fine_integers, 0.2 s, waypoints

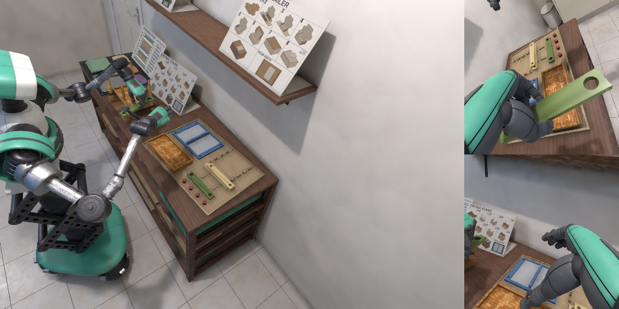R 530 -55 393, 11 64 -76, 84 36 41, 96, tips 15 -12 123, 21 106 124, 4 106 125, -13 107 122, -28 104 102. L 477 175 306, -1 -1 -100, -52 85 0, 19, tips 14 -24 124, 14 -69 125, 6 -46 62, -10 -42 56, -22 -41 51. Base. Camera 348 -1029 1191, 37 58 -72, 90 -43 12
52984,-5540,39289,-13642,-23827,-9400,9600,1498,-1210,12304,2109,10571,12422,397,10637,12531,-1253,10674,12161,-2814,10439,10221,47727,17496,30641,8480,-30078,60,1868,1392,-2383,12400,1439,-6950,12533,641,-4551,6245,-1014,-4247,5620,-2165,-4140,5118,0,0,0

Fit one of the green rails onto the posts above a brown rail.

53038,-5484,39267,-13645,-23822,-9383,9600,1492,-1200,12307,2113,10562,12425,393,10631,12533,-1256,10666,12164,-2816,10434,10224,47843,17537,30598,8483,-30070,68,370,1447,-3684,12106,1700,-5578,12178,643,-4554,6237,-1051,-4203,5572,-2123,-4137,5116,-2445,10167,-452
